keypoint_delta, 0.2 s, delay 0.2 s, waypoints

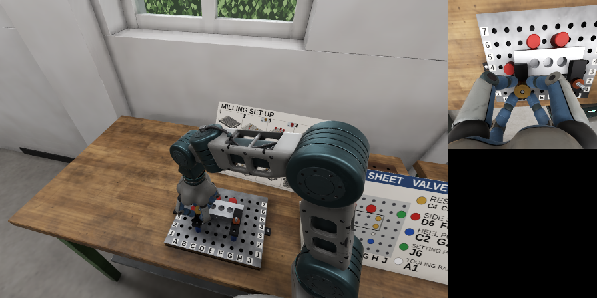R -78 584 345, 0 100 0, 47 0 -89, 32, tips 0 -26 157, 25 0 157, 0 25 157, -24 0 157. Base. Head 14 43. Camera 1553, 0 68 73, 100 0 0

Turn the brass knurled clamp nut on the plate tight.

R499500499513500483488500519t500513495i480500491m500480491r520500491 B500500500 E499500
